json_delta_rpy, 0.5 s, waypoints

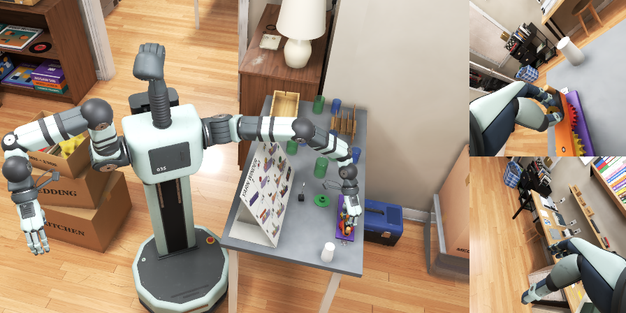R 382 -411 406, 0 0 -100, 100 0 0, 81, tips 13 -10 103, 18 89 104, 3 90 105, -11 90 102. L 418 613 67, 0 1 -100, -100 8 0, 16, tips 16 -24 104, 19 -50 104, 6 -56 105, -8 -36 47. Base. Camera 1174 -143 1382, -66 25 -71, 33 94 1

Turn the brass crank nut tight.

{"right": {"position": {"x": 0.2, "y": 1.2, "z": 0.4}}, "left": {"position": {"x": 2.4, "y": 2.9, "z": -0.1}, "rotation": {"roll": 0.2, "pitch": 0.0, "yaw": 40.2}, "grip": 0.30, "thumb": {"thumb_x": -1.8, "thumb_y": 2.4, "thumb_z": -0.8}, "index": {"index_x": -0.9, "index_y": -5.5, "index_z": 0.2}, "middle": {"middle_x": -0.3, "middle_y": -4.3, "middle_z": 0.0}, "ring": {"ring_x": 0.0, "ring_y": 0.0, "ring_z": -0.1}}, "base": {"forward": 0.1, "left": 0.2, "turn_left": 0.0}}
